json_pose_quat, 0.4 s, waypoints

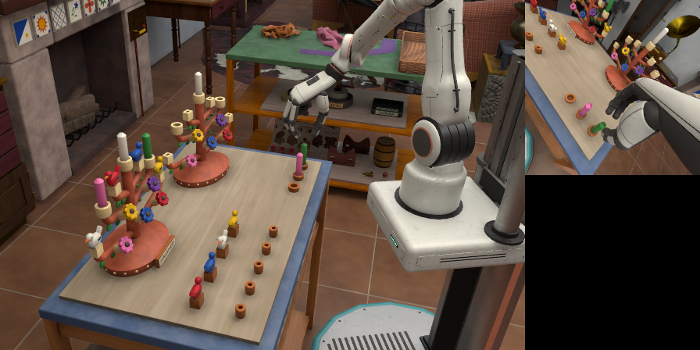R 293 -406 145, 0 -1 -100, 100 0 0, 33, tips 21 39 176, 33 93 178, 9 94 178, -14 57 94, -30 56 84. Base. Camera 668 1028 879, -14 -84 -52, -99 15 3
{"arm": {"position": [0.293, -0.406, 0.145], "rotation": [0.001, 0.708, 0.706, -0.004], "gripper": 0.033, "thumb": [0.021, 0.039, 0.176], "index": [0.033, 0.093, 0.178], "middle": [0.009, 0.094, 0.178], "ring": [-0.014, 0.057, 0.094], "little": [-0.030, 0.056, 0.084]}, "base": [0.000, 0.000, 0.000]}

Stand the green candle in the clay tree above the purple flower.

{"arm": {"position": [0.293, -0.406, 0.105], "rotation": [0.002, 0.708, 0.706, 0.001], "gripper": 0.025, "thumb": [0.022, 0.046, 0.175], "index": [0.033, 0.089, 0.177], "middle": [0.009, 0.091, 0.177], "ring": [-0.014, 0.057, 0.092], "little": [-0.029, 0.056, 0.083]}}
